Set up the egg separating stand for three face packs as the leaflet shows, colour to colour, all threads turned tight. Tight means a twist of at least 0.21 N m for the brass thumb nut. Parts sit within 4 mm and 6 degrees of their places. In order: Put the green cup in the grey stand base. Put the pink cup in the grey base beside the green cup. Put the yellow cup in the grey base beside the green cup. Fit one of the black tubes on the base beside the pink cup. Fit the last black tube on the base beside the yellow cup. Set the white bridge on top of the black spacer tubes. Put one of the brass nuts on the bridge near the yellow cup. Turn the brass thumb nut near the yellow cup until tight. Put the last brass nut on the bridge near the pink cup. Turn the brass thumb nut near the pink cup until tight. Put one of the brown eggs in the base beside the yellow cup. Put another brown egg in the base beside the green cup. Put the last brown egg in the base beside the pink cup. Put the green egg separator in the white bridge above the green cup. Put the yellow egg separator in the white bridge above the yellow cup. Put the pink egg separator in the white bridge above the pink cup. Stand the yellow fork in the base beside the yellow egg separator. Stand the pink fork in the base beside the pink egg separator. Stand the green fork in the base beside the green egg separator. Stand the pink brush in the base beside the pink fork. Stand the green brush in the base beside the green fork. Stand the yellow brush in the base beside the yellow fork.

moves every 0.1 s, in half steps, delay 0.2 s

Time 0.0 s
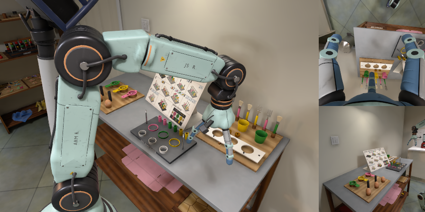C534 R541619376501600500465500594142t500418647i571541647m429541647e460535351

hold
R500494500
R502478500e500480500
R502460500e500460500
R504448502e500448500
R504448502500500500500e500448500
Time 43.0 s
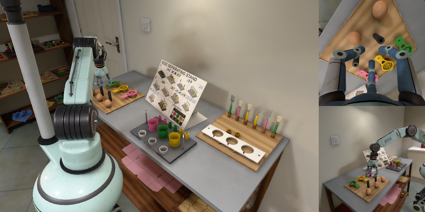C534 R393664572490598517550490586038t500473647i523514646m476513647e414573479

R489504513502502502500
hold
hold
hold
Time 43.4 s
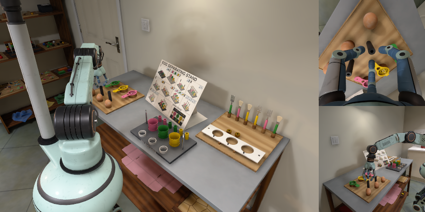C534 R388666577490598518552490585038t500473647i523514646m476513647e410586483

hold
R500506502502500500500
R500516502t500505500i496498500m504498499
R500528502t500503499i496498499m505497498
R502536502t500504500i497498500m504498500
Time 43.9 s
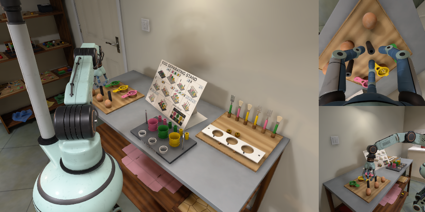C534 R388667577490598518552489585038t500473647i523514646m476513647e410586483

R500532500t500504499i496497498m506497498
R500520500502502500500t500501501i500499501m500500501
R500510500t500504499i495497498m505497498
Rt500499500i501501501m498501501
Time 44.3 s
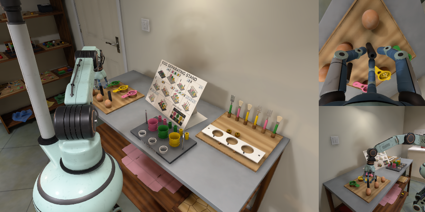C534 R388673578490598519552489585028t500478646i519511646m481511646e410589483

Rt500499500
Rt500503501i498499501m502499501
Rt500503501
Rt500504500
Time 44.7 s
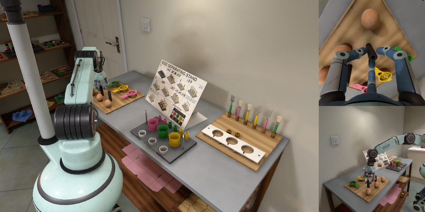C534 R388674578490598519552489584027t500478646i519511646m482510646e410589483

Rt500505500i496498500m504498500
Rt500505500i496498500m504498500
Rt500500499i501500500m502499500
Rt500504498i494496497m506496497
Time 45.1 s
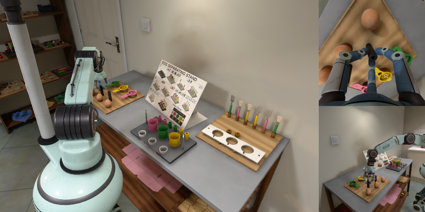C534 R388674578490598520552489584018t500483647i515509647m485508647e410589483

Rt500509495i488493493m512493493
Rt500512495i486492492m513492492
Rt500509496i489494494m510494494
hold
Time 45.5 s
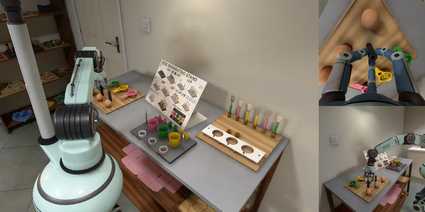C534 R388674578490598519552489584015t500484646i514508646m487507646e410589483

hold
R500488500
R500472498
R505458494500498500500
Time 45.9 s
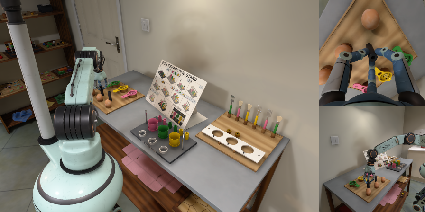C534 R388674577490598519552489584015t500484646i514508646m487507646e410589483

R513450487
R530444471498494498500
R544442454498492498500
R554440443498492500500i490493494m511494494
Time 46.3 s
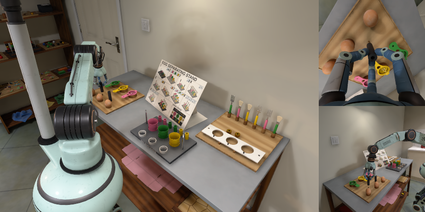C534 R390665575490598519551488585015t500484646i514508646m487507646e411582482

R559440439498490500500t500510495i488492493m512493493
R565458436498488500500t500512494i487491492m514492492
R568476430498488498500i486491492m515492491
R572486426496488498500
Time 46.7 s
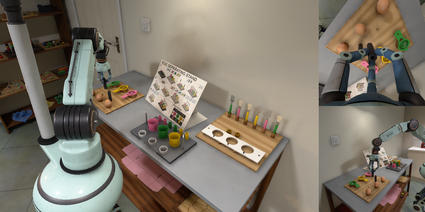C534 R402652563489598518545489589015t500484646i514508646m487507646e419562473

R574490426496488498500
R574492426498488498500
R572492426498488498500
R574492424496486498500
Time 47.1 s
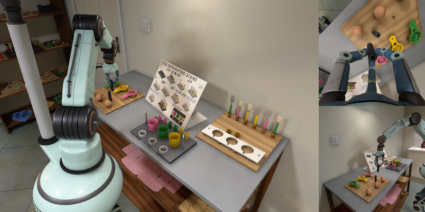C534 R418650547488598516537489592015t500484646i514508646m487507646e427547463

R574492424496486500500
R574492424498488500500
R574492426498488498500
R574492426498488498500
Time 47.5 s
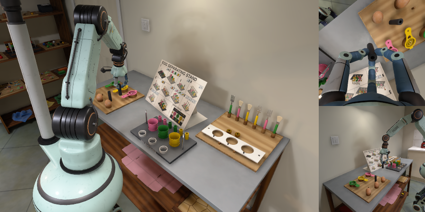C534 R434648531487598514527490596014t500484646i514508646m487507646e435538453

R574492426496488498500t500512494m514491492
R572492426496488498500
R574492426498488498500
R574492426498488498500
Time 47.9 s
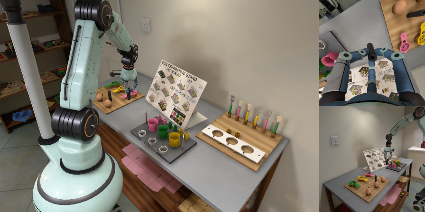C534 R450646515487598512518491598014t500484646i514508645m487507646e441532443

R572492426498488498500
R568496430498488498500
R561500439498488498500
R545502456498492498500
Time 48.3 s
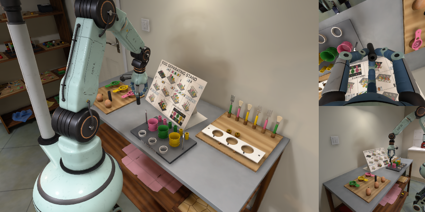C534 R466645499487599510509491599014t500484646i514508645m487507646e446528433

R526504474498496498500
R511504487
hold
hold
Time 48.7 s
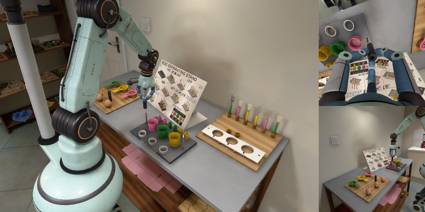C534 R475645490487599508504492600014t500484646i514508645m487507646e449526429

hold
R502508502498500498500
R502516504496500498500
R502520504
R502520502
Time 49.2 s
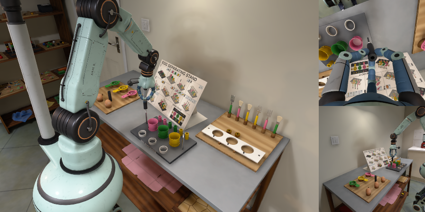C534 R475646490488599508504493600014t500484646i514508645m487507646e449527430

R500524500
R500530500
R500542500
R500554500
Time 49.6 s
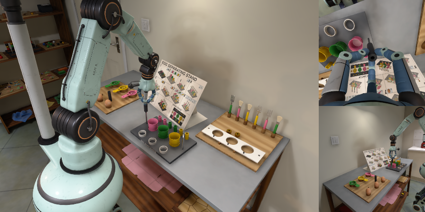C534 R475651490488599506504494600014t500484646i514508645m487507646e451529433

R500562500
R500560500i487490493
R500554500
R500546500
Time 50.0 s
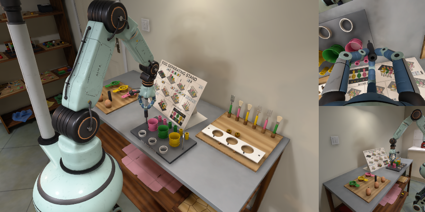C534 R475662490488599506504494600014t500484646i514508645m487507646e455533439

R500536498
R500522500
R500508500
hold
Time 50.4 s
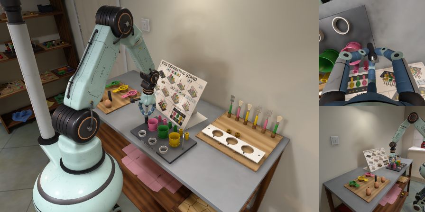C534 R475672490488599506504494600014t500484646i514507646m488507646e458539444

R500502500
hold
Rt500510495i489493494m510493494
Rt500503498i496498498m503498498
Rt500499500i501500500m499501500
Rt500497500i503502500m497502500
Rt500495500i504502500m496502500
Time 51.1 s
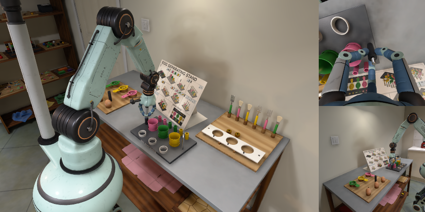C534 R475673490488599506504494600016t500483646i515508646m487507646e458539445

Rt500493500i506504500m493504500
Rt500495500i504503500
Rm496502501
hold
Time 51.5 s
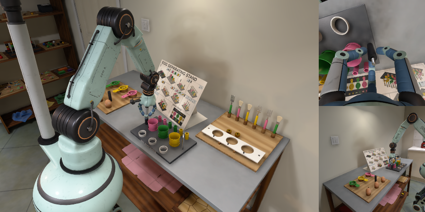C534 R475673490488599506504494600028t500477646i519511646m482510646e459539445

Ri500500501
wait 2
R500488500
R500472500
R500456500
R498446502t500497501i503502500m497502500
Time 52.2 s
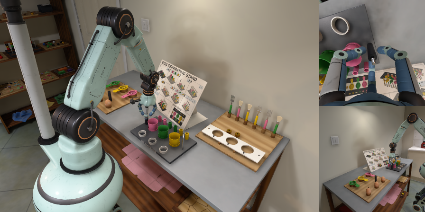C534 R475672490488599506504494600032t500476646i521512647m479512647e458539444

R493444509500496500500
R485450515500494500500
R474462526498488498500t500499500
R463472537498484498500
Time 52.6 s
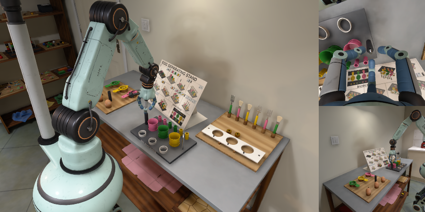C534 R475662491488599506503494600036t500474647i522513647m477513647e454533439

R454486548500478498500
R446496557500474498500
R437504565498472498500
R430510572500470496500
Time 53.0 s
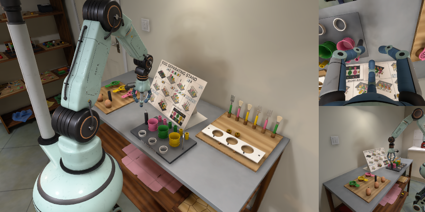C534 R467655498489599504491495599038t500473647i524513647m476514647e449532440

R426512574500466496500
R426512574500466496500
R426512574502466496500
R428512574502468496500
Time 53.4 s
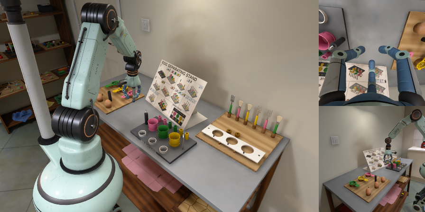C534 R453657513491600501468497595038t500473647i524514647m476514647e443537449

R426512574502468498500
R426512574502466498500
R428512574502466496500
R428512574502468496500
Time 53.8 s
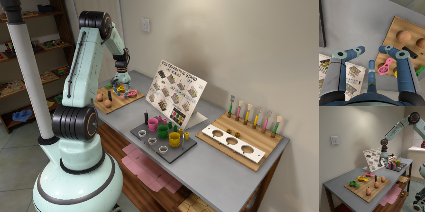C534 R436659529495600499446498584038t500473647i524514647m476514647e435545460

R426512574504468498500
R428512572504468498500
R437512563504470498500
R446512555504476498500
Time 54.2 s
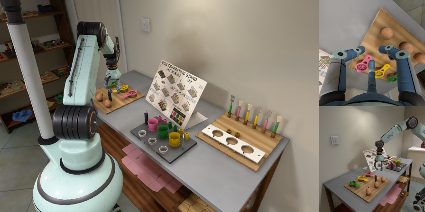C534 R420662545498600499426499568038t500473647i524514647m476514647e426557471

R461512539502484498500
R476512524502490498500
R491508511
R498504502
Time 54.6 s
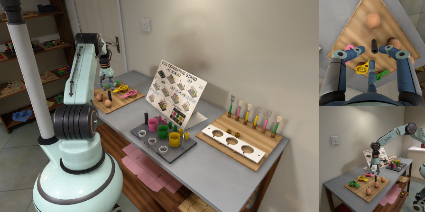C534 R408664557500600500415500553038t500473647i524514647m476514647e419569477

hold
hold
R500508498500500502500
R500518496t500504500i496498500m504498500
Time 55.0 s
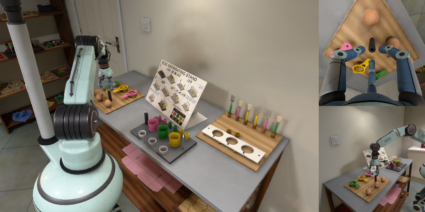C534 R407665558501600500414500552038t500473647i524514647m476514647e418571478

R500530498t500505498i494497498m505497498
R500540498t500504500i496498500m504498500
R500536500t500505499i494497498m505497498
R500524500t500500501i500500501m500500501
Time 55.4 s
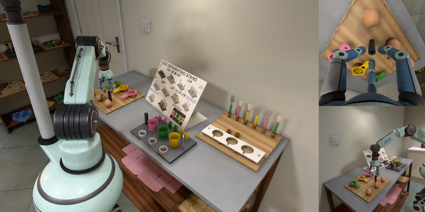C534 R407669558500600500414500552032t500476647i521512647m479512646e418572479

hold
R500502500i502501501
Rt500505500i496497500m504498500
hold
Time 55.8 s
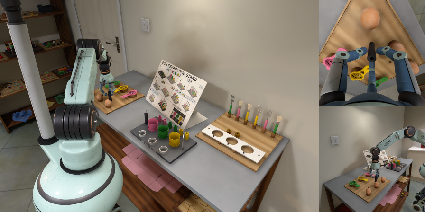C534 R407675558500600500414500552027t500478647i518511647m481511646e418575480

Rt500506500i495497500
Rt500505500i495497500m504498500
Rt500505500i495497500m504498500
Rt500502499i497498498m502498499
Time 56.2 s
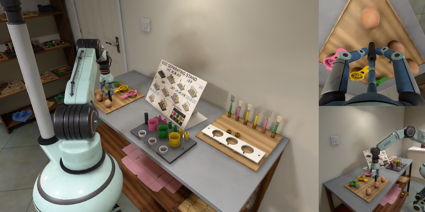C534 R407675558500600500414500552019t500483647i515508647m484509646e418575480

Rt500507496i491495494m508495495
Rt500512493i485491490m514491491
Rt500513493i484490490m516491491
hold
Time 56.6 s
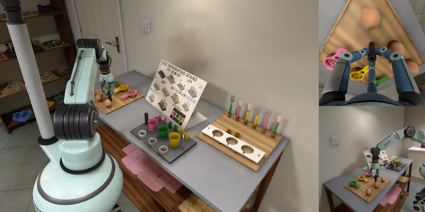C534 R407674558500600500414500552016t500484647i513508647m485509647e418575480

hold
R500486500
R500472498
R505462494
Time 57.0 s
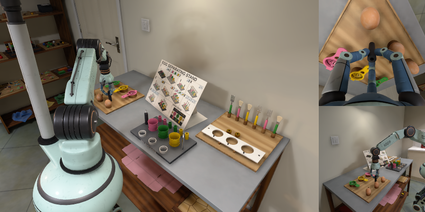C534 R407675558500600500414500552014t500485646i513508646m486508646e418575480

R515462483
R535466465
R554474445
R567474432
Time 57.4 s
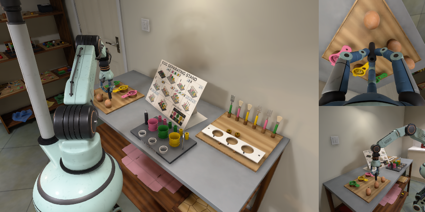C534 R408667556500600501414499552014t500485646i513508646m486508646e419569477

R572474424
R574472422
R574472422
R574472422
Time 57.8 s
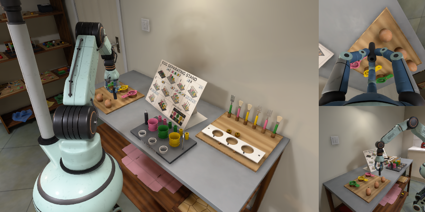C534 R422662543500600501414499552014t500485646i513508646m486508646e426554468

R574474424
R574474424
R576472423
R574472424
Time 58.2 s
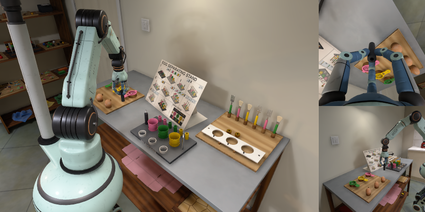C534 R438656526500600501414499552014t500485646i513508646m486508646e434541456

R574474424
R574474424
R574474424498502500500
R574472424
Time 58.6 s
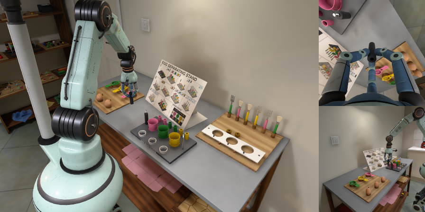C534 R454650509500600501414499552014t500485646i513508646m486508646e441532443

R574476424
R574486424
R576494422
R578498421
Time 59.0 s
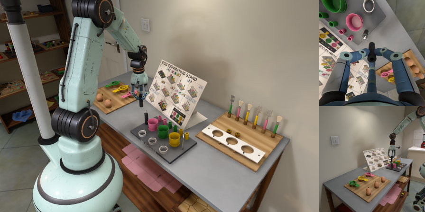C534 R471645492499600501415499552014t500485646i513508646m486508646e445526431

R578500419
R578500421
R576500422
R576502422
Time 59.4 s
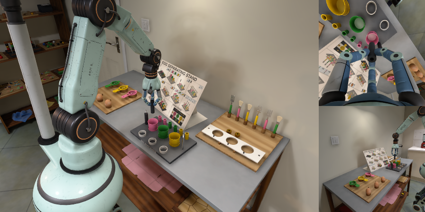C534 R487644475499600501415499552014t500485646i513508646m486508646e449524423

R578502421i486489491
R578502421
R576500423
R572500428
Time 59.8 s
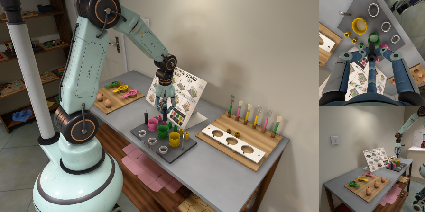C534 R504644458499600501415499552014t500485646i513508646m486508646e454524418

R567502434
R548506452
R530506471
R513504489
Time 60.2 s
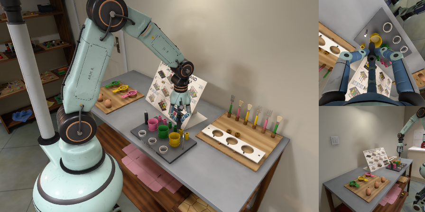C534 R519644442499600500415499552014t500485646i513507646m486508646e460525414

hold
hold
R500500500
R500502500
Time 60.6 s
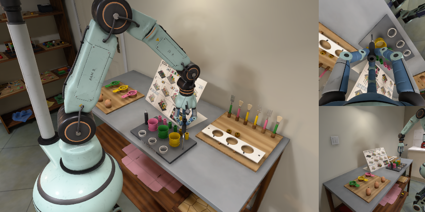C534 R524645438500600500415500552014t500485646i513507646m486508646e463526413

R498508498
R498516496498500498500
R498520498
R500520500
R500522500
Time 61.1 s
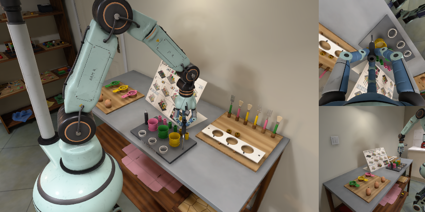C534 R523647438500600499415501552014t500485646i513507646m486508646e464527413

R500530500
R500542500i485491491m514491492
R500554500
R500562500
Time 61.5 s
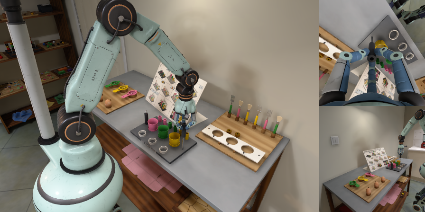C534 R523652438501600499415501552014t500485646i513507646m486508646e466529415

R498562500
R498556500
R500548498
R500534500
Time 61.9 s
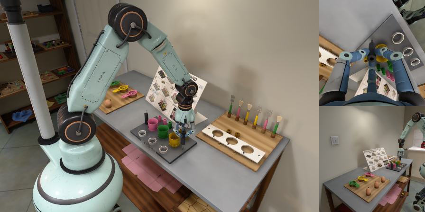C534 R523665438500600499415501552014t500485646i513507646m486508646e474534418

R500520500
R500510500
hold
hold
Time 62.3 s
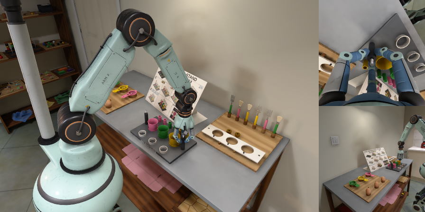C534 R523673438501600499415501552014t500485646i513507646m486508646e479538420

Rt500506497i492495496m507495496
Rt500499500i499500500m501500500
Rt500498500i502501500m498501500
Rt500496500i504502500m497502500
Rt500493500i507504500m494504500
Rt500493500m494504500
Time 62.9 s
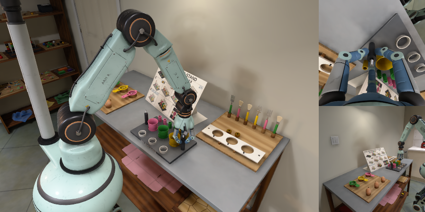C534 R523673438501600499415501552018t500483646i515508646m485509646e479538420

Rt500496500m496502500
Rm499500501
hold
hold
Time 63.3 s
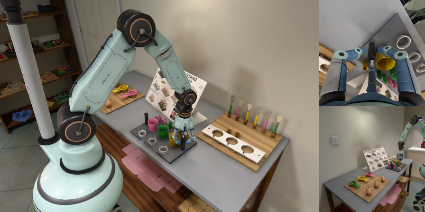C534 R523673438501600499415501552032t500476646i521512647m479512646e479538420

R500486500
R500472500t500494500i505503500m495503500
R502456500500502500500t500482500i515509500m484509500
R504444502500504500500t500471500i525515500m475515500
R510442503500508500500t500465500i531518500m468518500
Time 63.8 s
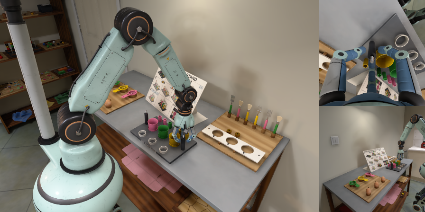C534 R523669438501600499415501552037t500473646i523513647m477513647e477537420

R516450503500514500500t500462500i534520500m466519500
R522464504500518500500i525515499m474515499
R525480506500520500500
R533488507500526502500t500495499
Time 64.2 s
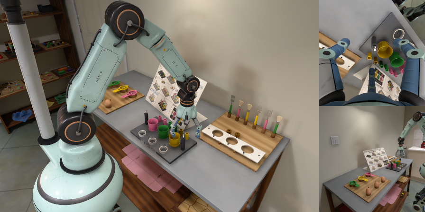C534 R526658439501600499419501559122t500429648i560534648m441534648e471532417

R539494509500532502500
R543500511500534500500i501500500
R545504510500536498500
R543508511500536500500
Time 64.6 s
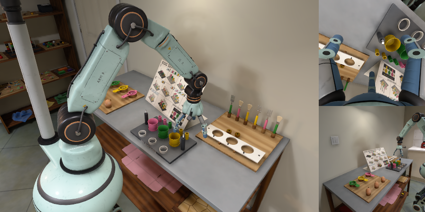C534 R533655440500600499433501575142t500420646i568540647m431540647e474533417

R545510510500536500500
R545514510500536500500
R545516510500536498500
R545520510500538498500
